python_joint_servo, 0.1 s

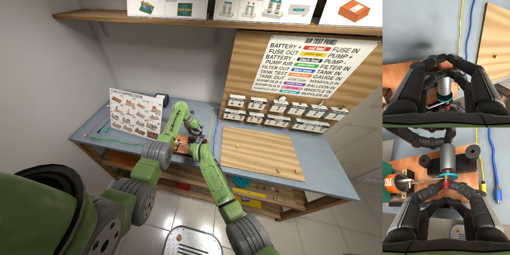R joints -35 -16 64 49 150 73 -71, 558 97 67, 55 22 -81, 3 -97 -24, 6, tips 18 -11 146, 18 11 146, -18 4 145, -18 -6 145. L joints 1 30 36 24 53 -97 119, 688 103 76, 18 -40 -90, 0 -91 41, 0, tips 18 7 146, 18 -6 146, -18 -6 143, -18 7 146. Torso joints 787. Base. Camera 112 19 772, 65 15 -74, 23 -97 0
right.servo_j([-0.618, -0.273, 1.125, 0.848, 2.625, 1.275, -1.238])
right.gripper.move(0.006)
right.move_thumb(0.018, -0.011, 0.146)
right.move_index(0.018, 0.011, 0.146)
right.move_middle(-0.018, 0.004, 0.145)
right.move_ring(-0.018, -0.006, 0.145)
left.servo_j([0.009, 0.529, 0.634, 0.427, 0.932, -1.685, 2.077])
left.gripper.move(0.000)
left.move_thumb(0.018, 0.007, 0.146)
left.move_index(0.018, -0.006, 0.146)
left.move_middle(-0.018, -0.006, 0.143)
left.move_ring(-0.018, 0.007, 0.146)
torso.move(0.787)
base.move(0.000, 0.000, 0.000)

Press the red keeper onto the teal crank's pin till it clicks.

right.servo_j([-0.615, -0.269, 1.123, 0.846, 2.627, 1.274, -1.240])
right.gripper.move(0.000)
right.move_thumb(0.018, 0.016, 0.131)
right.move_index(0.018, -0.026, 0.121)
right.move_middle(-0.018, -0.030, 0.120)
right.move_ring(-0.018, 0.028, 0.121)
left.servo_j([0.008, 0.518, 0.637, 0.429, 0.932, -1.686, 2.079])
left.move_thumb(0.018, 0.005, 0.145)
left.move_index(0.018, -0.002, 0.145)
left.move_middle(-0.018, -0.006, 0.145)
left.move_ring(-0.018, 0.003, 0.144)
